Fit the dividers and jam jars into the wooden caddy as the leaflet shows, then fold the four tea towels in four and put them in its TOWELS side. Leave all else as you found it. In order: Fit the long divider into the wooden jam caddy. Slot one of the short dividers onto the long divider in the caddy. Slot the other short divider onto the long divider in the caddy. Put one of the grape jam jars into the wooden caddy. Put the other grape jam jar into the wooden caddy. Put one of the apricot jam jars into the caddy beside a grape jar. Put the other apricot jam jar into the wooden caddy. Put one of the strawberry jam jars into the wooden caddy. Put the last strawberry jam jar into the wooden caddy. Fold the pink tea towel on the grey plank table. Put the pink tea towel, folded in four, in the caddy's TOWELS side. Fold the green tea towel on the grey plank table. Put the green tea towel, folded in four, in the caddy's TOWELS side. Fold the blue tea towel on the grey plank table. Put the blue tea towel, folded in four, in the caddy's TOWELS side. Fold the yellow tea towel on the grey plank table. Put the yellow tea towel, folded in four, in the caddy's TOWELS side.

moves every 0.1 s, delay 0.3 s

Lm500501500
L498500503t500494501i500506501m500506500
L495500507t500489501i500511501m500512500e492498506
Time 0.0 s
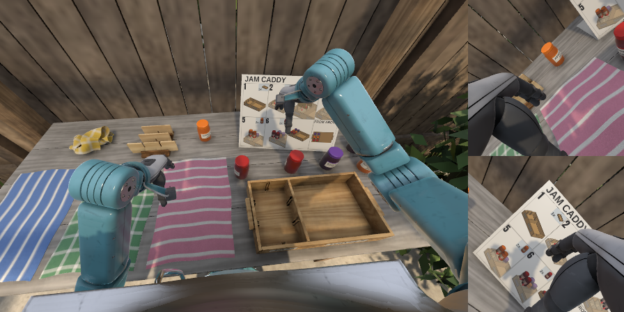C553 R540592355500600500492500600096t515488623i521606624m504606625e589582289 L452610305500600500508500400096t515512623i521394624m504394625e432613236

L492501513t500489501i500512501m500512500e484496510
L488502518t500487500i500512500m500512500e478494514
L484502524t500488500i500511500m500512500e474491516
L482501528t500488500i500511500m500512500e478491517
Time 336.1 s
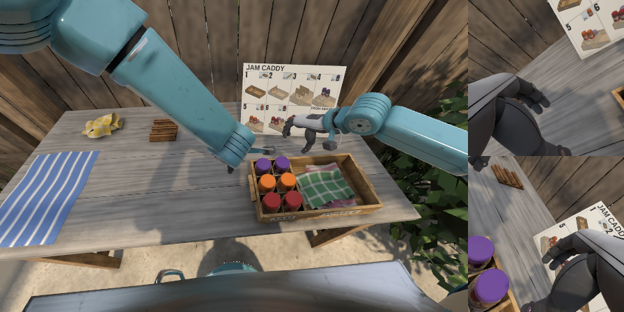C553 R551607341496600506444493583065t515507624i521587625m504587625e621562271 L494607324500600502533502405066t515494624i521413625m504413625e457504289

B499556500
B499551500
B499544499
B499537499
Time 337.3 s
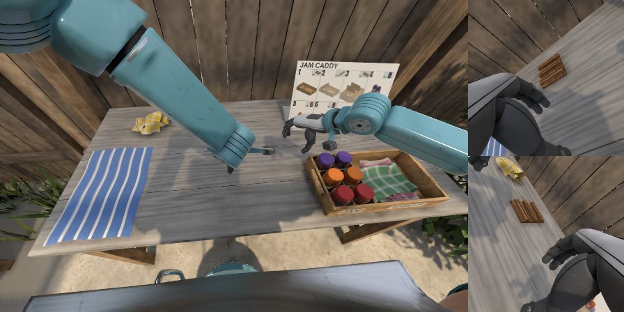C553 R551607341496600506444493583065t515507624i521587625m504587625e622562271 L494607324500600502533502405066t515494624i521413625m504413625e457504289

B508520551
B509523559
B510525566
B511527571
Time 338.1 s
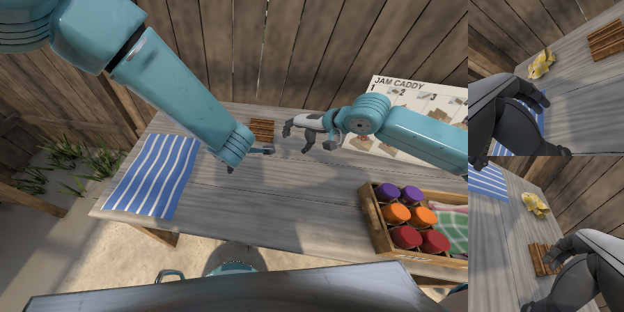C553 R551607341496600506444493583065t515507624i521587625m504587625e621562271 L493607324500600502533502405066t515494624i521413625m504413625e456503289

B511528573
B510526569
B509523562
B508520554
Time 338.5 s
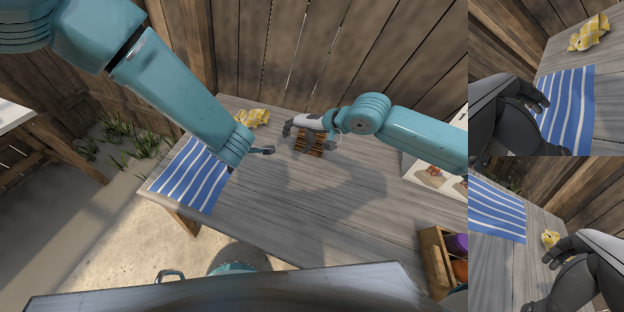C553 R551607341496600505444493583065t515507624i521587625m504587625e621562271 L494607324500600502533502405066t515494624i521413625m504413625e457503289

B507517545
B506513536
B504509525
B502505513
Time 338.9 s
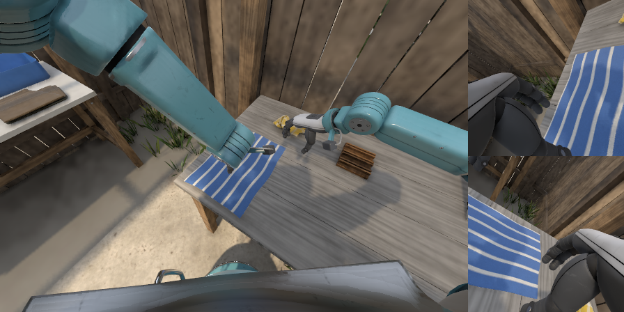C553 R551607341496600505444493583065t515507624i521587625m504587625e622562271 L494607324500600502533502405066t515494624i521413625m504413625e457503289

hold
hold
hold
hold
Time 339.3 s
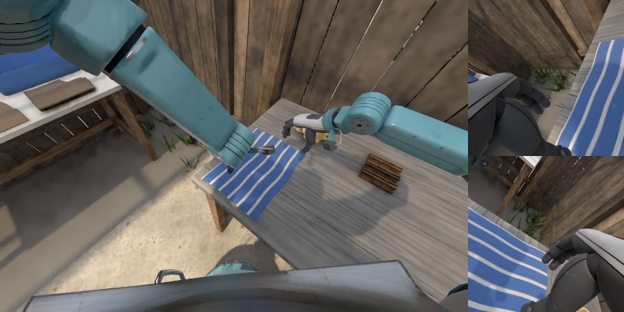C553 R551607341496600506444493583065t515507624i521587625m504587625e622562271 L494607324500600502533502405066t515494624i521413625m504413625e457503289

hold
hold
hold
R499503504500499500500 L501503500500498500500
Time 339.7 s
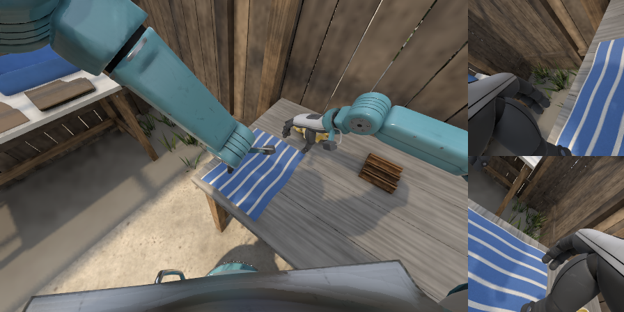C553 R551607341496600506444493583065t515507624i521587625m504587625e621562271 L494607324500600502533502405066t515494624i521413625m504413625e457503289

R498507508500498500500 L502507500500496500500e499511506
R496512513499497500500 L504513500500494500500e499520510
R496516517499496499500 L505517500500492500500e499526512
R494520520499495499500 L507520500500489500500e503532512
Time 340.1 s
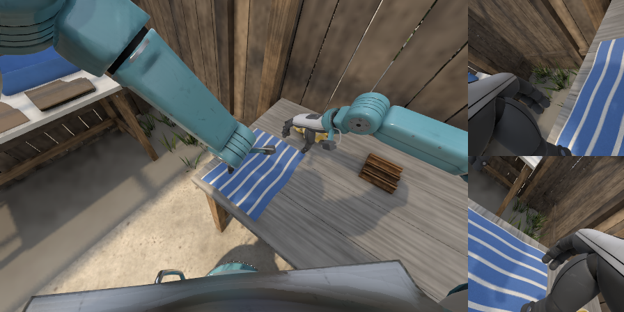C553 R551608343496600506443493582065t515507624i521587625m504587625e621562271 L494608324499600502534502406066t515494624i521413625m504413625e457504289

R494522523500494499500 L507522500500488500500e503534511
R494524524500493499500e489508509 L507524499500487500500e505536509
R494523525499493499500e479510517 L507524500500488500500e506537507
R493523525499494499500 L508524500500488500500e506537505
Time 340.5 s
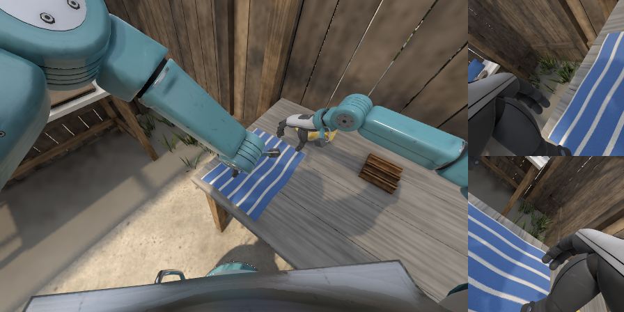C553 R549615350497600504438495578065t515507624i521587625m504587625e616565276 L496615324499600501546502411066t515494624i521413625m504413625e457514294

R492524524499494499500 L508524499500488500500e506538503
R494524524500494499500 L507524499500487500500e506538501
R494523524500494499500 L507524500501488500500e506536498
R495525521500495499500 L506525500501490500500e506538497
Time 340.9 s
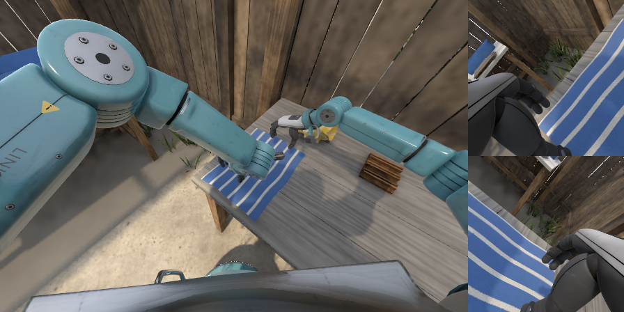C553 R546625360498600502431497572065t515507624i521587625m504587625e608570283 L499625323499600501561501421066t515494624i521413625m504413625e459529297

R496526517500496499500 L505526500500492500500e505536495
R498526511500497499500 L503525500500495500500e502533495
R499522506 L501522500501497500500e500527494
R500518501500500500500 L500518499e498521495
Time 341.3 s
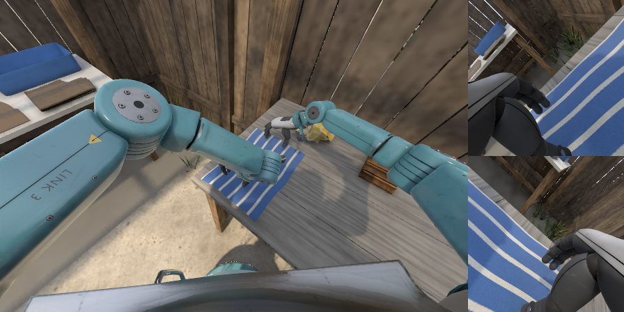C553 R544635369498600501425498566065t515507624i521587625m504587625e596573290 L502635323498600501573502432066t515494624i521413625m504413625e462545296

R500513500 L500512500e498515496
R500511500 L500510501e498513497
R500510501 L500510500e499511497
R500506500 L500507500e499507498
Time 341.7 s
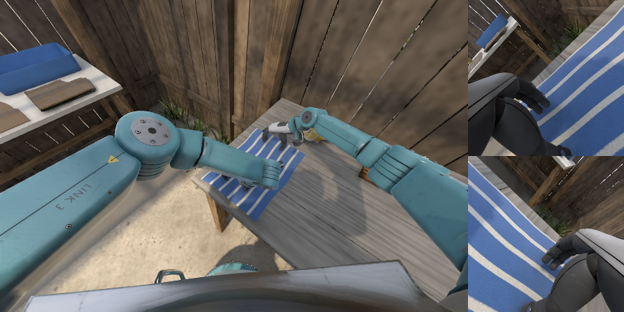C553 R544644371499600501424498565065t515507624i521587625m504587625e588577293 L502644323498600501576502435066t515494624i521413625m504413625e462557294

hold
hold
hold
Rt500507500i500494500m500495500 Lt500494500i500505500m500505500
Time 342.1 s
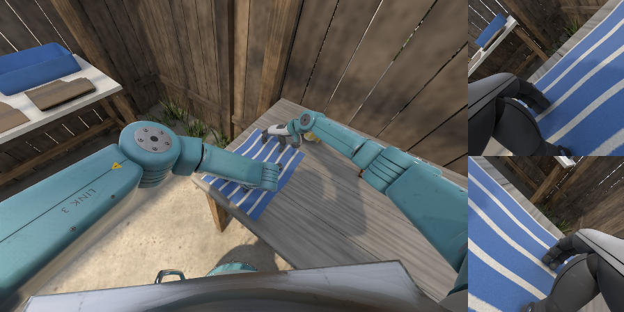C553 R543646372499600501424498565066t515506624i521587625m504587625e586578293 L502646324499600501576502435066t515494624i521413625m504413625e462561293

hold
Rm500495500 Li500505500
R500503500t500506500i500495500m500495500 Lt500494500i500505500m500505500
Ri500495500m500495500 Li500505500m500505500
Rt500505500i500495500m500495500 Li500505500m500505500
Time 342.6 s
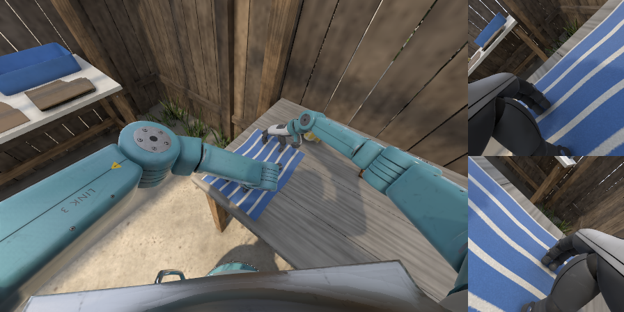C553 R544646372499600501424499565061t515508624i521583625m504584625e586578293 L502646324499600501576502435061t515492624i521416625m504416625e462561293

Rt500506500i500495500m500495500 Lt501495500i500505500m500505500
Ri500495500m500495500 Lt501495500i500505500m500505500
Ri500495500m500495500 Li500505500m500505500
Rt500505500i500495500m500495500 Lt500495500i500505500m500505500
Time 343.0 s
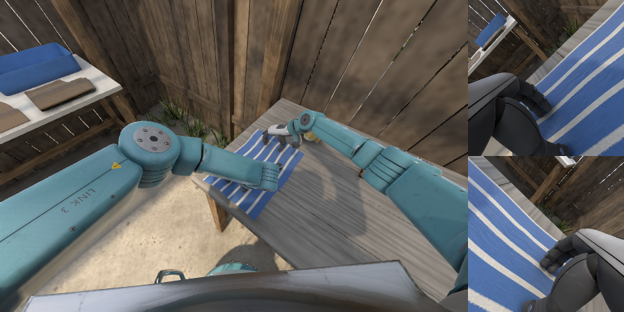C553 R544646372499600501424499565053t515510624i521577625m504579625e586578293 L502646324499600501576502435053t515489624i521422625m504421625e462561293

Rt500506500i500495500m500495500 Lt500495500i500505500m500505500
Ri500495500m500495500 Lt500495500i500505500m500505500
Rt500506500i500495500m500495500 Lt500495500i500506500m500505500
Rt501506500i500495500m500495500 Lt500495500i500506500m500505500
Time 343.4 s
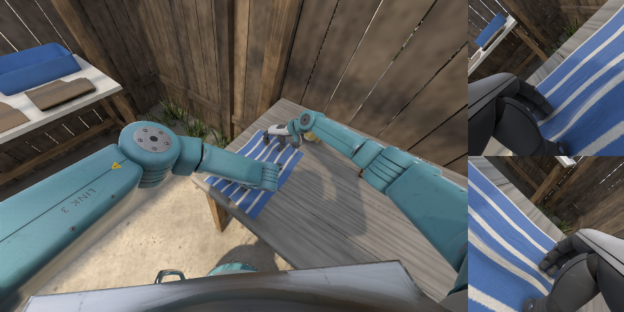C553 R544646372499600501424499565045t515512624i521572625m504573625e586578293 L502646324499600501576502435045t515487624i521427626m504427625e462561293

Ri500495500m500495500 Lt500495500i500506500m500505500
Rt500506500i500495500m500495500 Lt500495500i500506500m500505500
Rt500506500i500495500m500495500 Lt500495500i500506500m500505500
Rt500506500i500495500m500495500 Lt500494500i500506500m500505500
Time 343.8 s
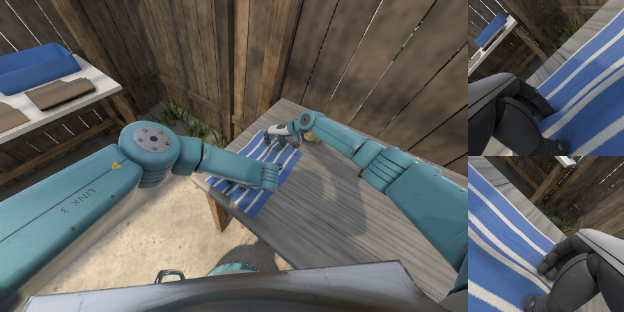C553 R544646372499600501424499565035t515516624i521566625m504567625e586578293 L502646324499600501576502435035t515483624i521433626m504433625e462561293

Rt500506500i500495500m500495500 Lt500494500i500507499m500505500
Rt500506500i500495500m500495500 Lt500494500i500507499m500505500
Rt500506500i500494500m500495500 Lt500494500i500506500m500505500
Rt500507500i500494500m500495500 Lt500494500i500505500m500505500
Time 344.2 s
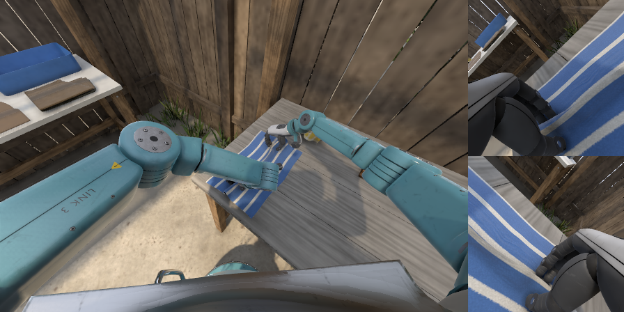C553 R544646372499600501424499565026t515519624i521560625m504561625e586578293 L502646324499600502576502435025t515479624i521439626m504439625e462561293

Rt500507500i500494500m500495500 Lt500493500i500505500m500505500
Rt500507500i500494499m500495500 Lt500493500i500506499m500505500
Rt500508500i500494499m500495500 Lt500492500i500506499m500505500
Rt500507500m500495500 Lt500492500m500506500
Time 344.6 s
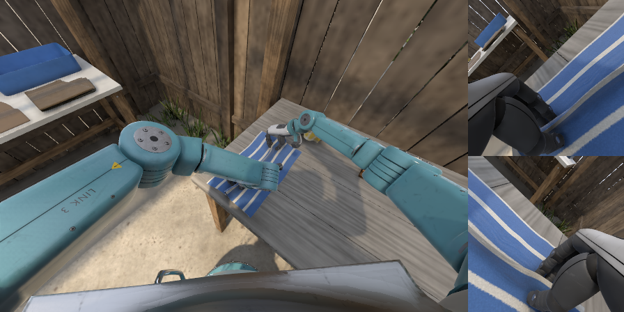C553 R544646372499600501424499565016t515524625i521554626m504555625e586578293 L503646324499600502576502435014t515474625i521446626m504445625e462561293

Rt500508500m500496500 Lt500491499
Lt501493498m500502499
Rt500507498i499497499m500498499 Lt501489497i499505498m501503498
Rt501511497i499494498m500497498 Lt501488497i499507498m501504498
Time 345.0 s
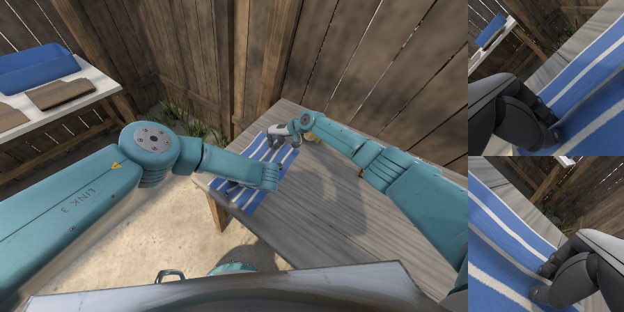C553 R544646372499600501424498565003t515530625i522547625m504549626e586578293 L503646324499600501576502435003t515469625i521452625m504450626e462561293

Rt501511496 Lt501488497
Rt501511497
hold
hold
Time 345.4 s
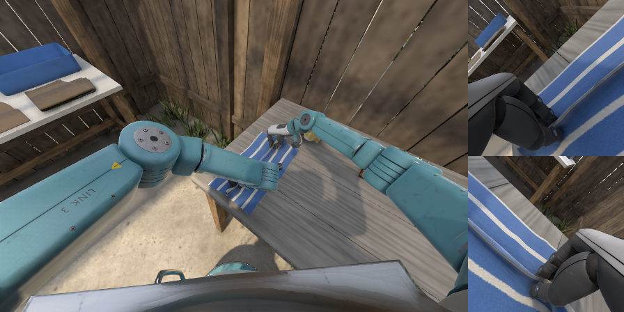C553 R544646372499600501424498565000t515533625i521547625m504546625e586578293 L502646324499600502576502435000t515467625i521451625m504452626e462561293

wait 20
Rt501518494i498489495m501496498 Lt502480494i498511495m500506497
Rt503528488i497482491m501492496 Lt503469487i497518491m501510494
Rt504534484i496479488m501490494 Lt505463483i496522488m501512493
hold
R500501500 L499500500m503510494
R500497500 L500497500t505464483e496502500
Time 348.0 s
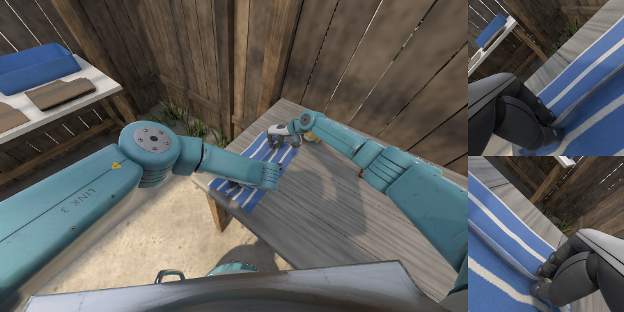C553 R544646372499600501424498565000t516535624i522546624m506545625e586578293 L503646324499600502576502435000t514466625i521453625m502454625e462561293

R500491500i497479488 L500491500m502511493e492503501
R500485500 L500486499e490501502
R501480500 L500481499e489499503
R501477500 L499477501e489498503
